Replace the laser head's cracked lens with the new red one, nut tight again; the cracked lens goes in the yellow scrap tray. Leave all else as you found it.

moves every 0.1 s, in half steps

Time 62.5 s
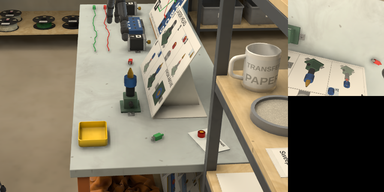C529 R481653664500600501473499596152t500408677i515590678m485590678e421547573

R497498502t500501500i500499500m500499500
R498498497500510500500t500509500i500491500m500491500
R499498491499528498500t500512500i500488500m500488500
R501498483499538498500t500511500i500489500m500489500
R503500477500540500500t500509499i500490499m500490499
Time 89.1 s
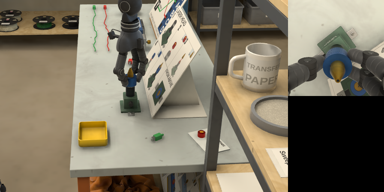C529 R491684619500600500551500586032t500472676i515527678m485527678e433569533

R498496501500406500500i500489497m500490497e502494503
R499496503498406501500
R499496503498406501500e504490507
R499496503500406500500
R498496501500406500500e501486506
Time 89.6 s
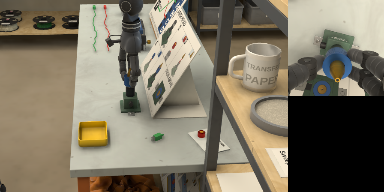C529 R492684619500600500464500593032t500472676i515527678m485526678e433566534

R498496501499406498500
R498496504499406498500
R498496504500406500500e503486510
R498496504500406500500
R498496504499406498500
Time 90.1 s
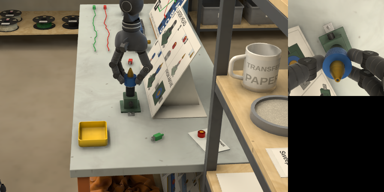C529 R492684619500600500404500529032t500472676i515527678m485527678e434561536

R498496504499406498500e503488510
R498496504500406500500
R498496504500406500500
R497496502500406500500e502488508
R495496503500408500500
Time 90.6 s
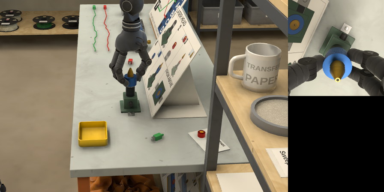C529 R492684620500600500418500443032t500472676i515527678m485527678e434557538

R495496503499408498500
R495496503499406498500e501488506
R495496503500406500500
R497496502500404500500e501482509
R497496502500406500500
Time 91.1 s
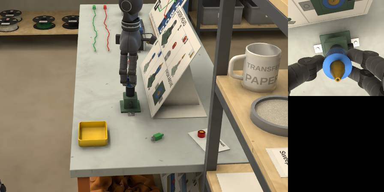C529 R492684620500600500495500400032t500472676i515527678m485527678e434552540

R495496503500408500500
R496496500500406500500e500484507
R496496500500404500500
R496496500500408500500
R497496502500436500500
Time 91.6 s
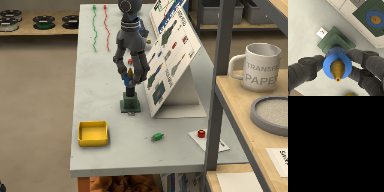C529 R491684620500600500573500432032t500472676i515527678m485527678e434547542

R497496502500474500500
hold
hold
R497496502500502500500t500509497i500493498m500493498
R497496502500504500500t500502500i500498500m500498500e502516496
R497496502500504500500t500499500i500501500m500501500e502524492
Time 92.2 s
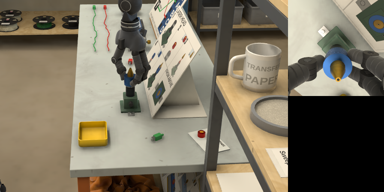C529 R491683620500600500576500435033t500472676i515528678m485527678e434548542

R498496501500510500500t500497500i500502500m500502500e502522492
R498498501500542500500t500496500i500503500m500503500e502522492
R498498504500576500500i500503500m500503500
R498498501500592500500i500503500
R501496502500594500500i500502500m500502500
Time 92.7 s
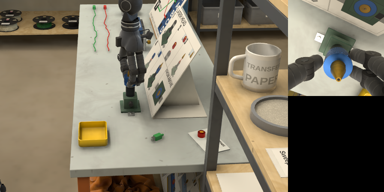C529 R492683620500600500535500406041t500468676i515531678m485531678e434553539

R498496501500594500500t500499500e501520495
R498496501499592498500i500501500
R499496503499592498500t500498500m500501500
R498498501500594500500e501518495
R498498501502592499500
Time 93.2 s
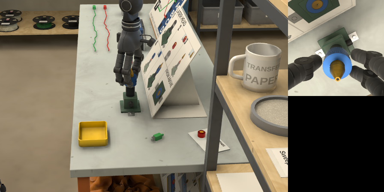C529 R492684620500600500448500414044t500466676i515533678m485533678e434558538

R498496501500590500500e501510497
R497498499500588500500e502502503
R498496501500588500500
R498496501500590500500
R497498499500592500500e500520493
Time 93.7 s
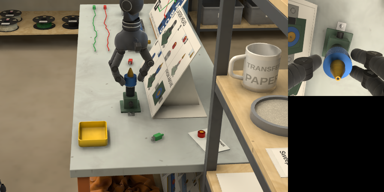C529 R492683620500600500403500475045t500465676i515533678m485533678e434561537

R497498499500592500500
R496496500500592500500e501514497
R496496500499594498500
R498496501499594498500
R496498500500592500500e501516497
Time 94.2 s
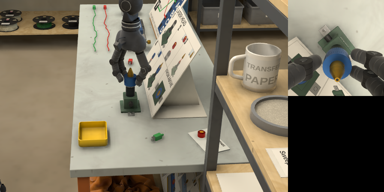C529 R492683619500600500426500568045t500465676i515533678m485533678e434565535

R496498500500592500500
R496496500500594500500
R496496500500594500500e500516496
R497496502500592500500
R497496502500592500500e500514496
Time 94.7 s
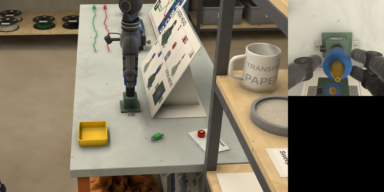C529 R492683619500600500507500600045t500465676i515533678m485533678e433568534

R496498500500594500500
R495496503502594499500e498512497
R495498503502594499500
R497496502500580500500
R497496502500544500500
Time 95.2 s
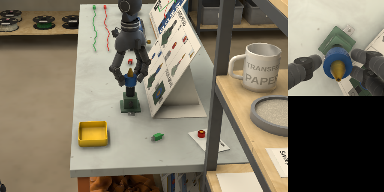C529 R491683619500600500581500559045t500465676i515533678m485533678e433571533

R498496504500512500500
hold
hold
Rt500504500i500494500m500495500
hold
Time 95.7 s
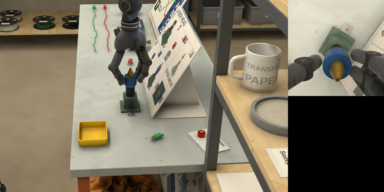C529 R491683619500600500584500554041t500467676i515531678m485531678e433571533

Rt500504500m500495500
Rt500504500i500494500m500495500
Rt500501501i500499500m500499500
Rt500504499i500496499m500497499
Rt500509497i500492497m500493498
Rt500515495i500488496m500488496
R498498501500490500500
R497496499500452500500t500514496i500488497m500488497e501494502
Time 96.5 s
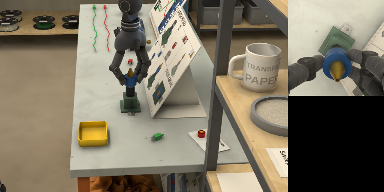C529 R491684619500600500582500557033t500471676i515526678m485527678e433571533

R497496499500420500500t500512496i500490497m500490497
R498496501499408498500t500513496i500488497m500489497
R498496501499406498500m500488497e501488506
R498496501500406500500
R499496503498406501500
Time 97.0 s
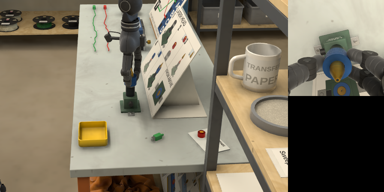C529 R492683619500600500512500599032t500471676i515526678m485527678e433568534

R499496503498406501500e505488509
R499496503500406500500
R499496503500406500500
R498496501499406498500e501488506
R499496503499406498500
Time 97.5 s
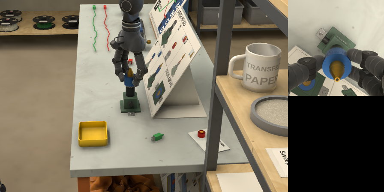C529 R492683619500600500429500570032t500471676i515526678m485527678e434564535

R499496503500406500500
R498496504500406500500e502490503
R498496504500406500500
R498496504499406498500e502486508
R498496504499406498500
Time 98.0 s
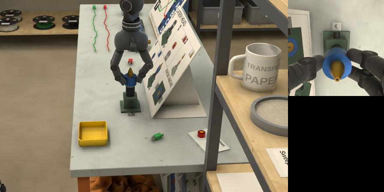C529 R492683619500600500401500487032t500471676i515526678m485527678e434560537

R496496505500406500500e501488506
R496496505500406500500
R496496505500406500500e500488504
R495496503500406500500
R495496503500408500500e500488504
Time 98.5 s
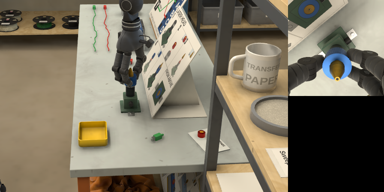C529 R492683620500600500449500414032t500471676i515526678m485526678e434556538

R495496503500406500500
R495496503500406500500e501482509
R495496503500406500500
R495496503500408500500
R494496501500406500500e501484509
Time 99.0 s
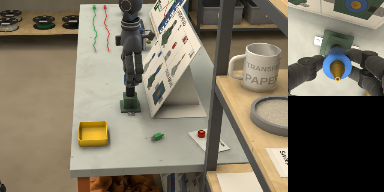C529 R492683620500600500536500407032t500471676i515526678m485527678e434551540

R494496501500406500500
R494498501500432500500
R497498502500470500500
hold
hold
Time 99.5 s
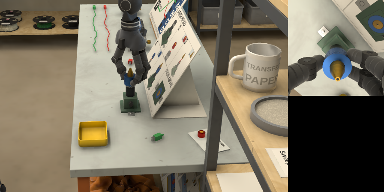C529 R492683620500600500576500435032t500471676i515526678m485527678e434548542

Rt500510497i500492498m500492498
R497496502500504500500t500503499i500498499m500498499e501522490
Rt500499500i500501500m500501500e501530486
R497498502500512500500t500498500i500502500m500502500
R497498502500544500500t500496500i500503500m500503500
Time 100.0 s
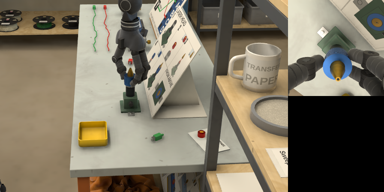C529 R491683620500600500570500428037t500470676i515529679m485529678e434551540

R497496502500576500500t500496500i500504500m500504500
R498496501500592500500
R498498501500594500500t500499500
R499498503500594500500i500502500e501520495
R498498501500594500500
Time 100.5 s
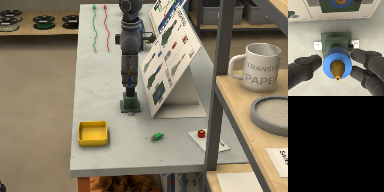C529 R492683620500600500489500401044t500466676i515532679m485533678e434557538

R499496503500592500500t500499501
R500496500500588500500t500499501e501512497
R497496499499586498500t500499500e500500500
R497496499499588498500
R498496501500590500500e502512499
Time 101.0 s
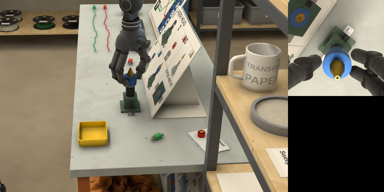C529 R492683620500600500418500443045t500465677i515533679m485533678e434559537

R497498499500592500500
R498498501500594500500
R498498501500592500500e500518493
R497496499499592498500
R496496500499592498500
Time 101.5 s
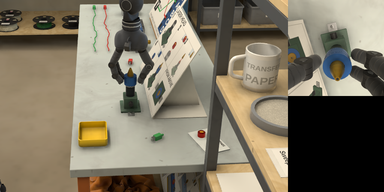C529 R492683619500600500404500529045t500465677i515533679m485533678e434563536

R496498500500594500500e500516496
R497498499500594500500
R498496501500594500500
R497496502502594499500e498516492
R496496500500592500500
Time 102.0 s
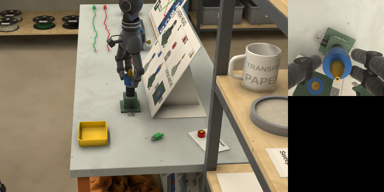C529 R492683619500600500464500593045t500465677i515533679m485533678e433567534

R496496500500592500500
R496498500500594500500e499512498
R495498503500592500500
R495496503500594500500
R497494502500592500500e501514497
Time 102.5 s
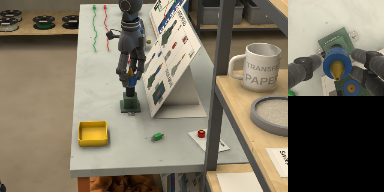C529 R491683619500600500551500586045t500465677i515533679m485533678e433570533

R497498502500592500500
R496498505499594498500e501512497
R495498503500594500500
R498496504502588499500
R497498502500556500500
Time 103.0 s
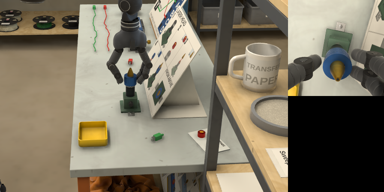C529 R491683619500600500598500519045t500465677i515533679m485533678e433574533

R497496502500520500500e501500502
hold
hold
Rt500503500i500495500m500496500
Rt500505500i500494500m500494500
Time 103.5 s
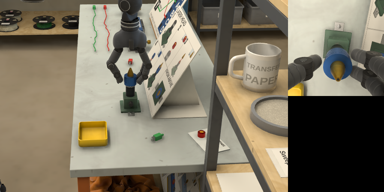C529 R491683619500600500599500515042t500466677i515531679m485531678e433573533

Ri500494500
Rt500505500i500494500m500499500
Rt500505500i500499499
Rt500503499i500496499m500496499
Rt500507498i500492498m500491498
Rt500509497i500490497m500489497
R498496501500496500500
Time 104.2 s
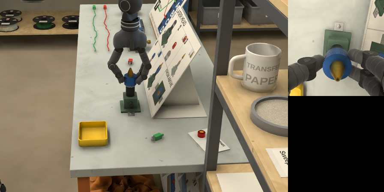C529 R491683619500600500599500515034t500471676i515527678m485528678e433573533

R497496499500464500500t500510497i500490497
R497494499499426498500t500511497
R497494499499408498500i500490497m500490497e499488503
R497494499500406500500t500513496i500489497m500489497
R498492501498408501500t500515495i500487496m500487496
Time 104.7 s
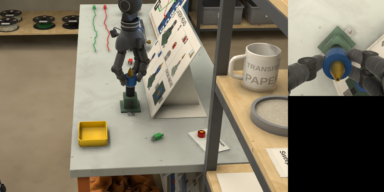C529 R491683619500600500563500578034t500471676i515527678m485528678e433571533

R498494501498406501500e504488507
R498492501500406500500
R498492501500406500500
R498492501500406500500e500492500
R499492503500406500500e502486503
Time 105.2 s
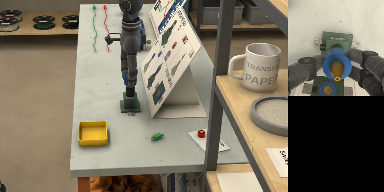C529 R492683619500600500478500597033t500471676i515527678m485527678e433568534

R499492503499406498500e502484508
R499492503499406498500e501486506
R499490503500406500500e500490504
R499492503500406500500e501492502
R498492504500406500500e501494502
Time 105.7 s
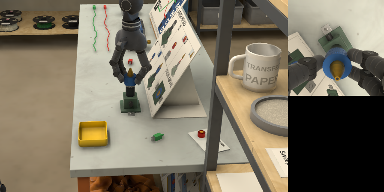C529 R492683619500600500409500542033t500471676i515527678m485527678e433564535

R498492504500406500500e502486508
R498492504500406500500
R498492504499406498500
R496492505499406498500e502486508
R496492505500406500500e502484508
